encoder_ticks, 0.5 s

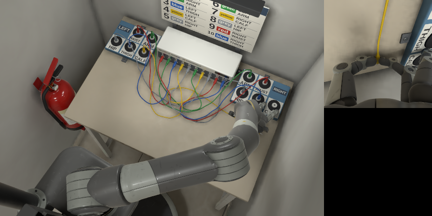R joints 51 72 33 87 101 -39 -132, 638 -343 10, 21 -26 -94, 97 -1 22, 4, tips 0 -16 158, 30 117 163, 0 12 160, -30 111 168. Torso joints 946. Base. Camera 61 -271 1470, 29 21 -93, 52 -85 -3
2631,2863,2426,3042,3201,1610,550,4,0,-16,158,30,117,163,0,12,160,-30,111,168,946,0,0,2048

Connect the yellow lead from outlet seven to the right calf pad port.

2641,2803,2419,3119,3198,1593,651,0,0,-9,155,30,102,174,0,2,155,-30,103,173,945,0,0,2048
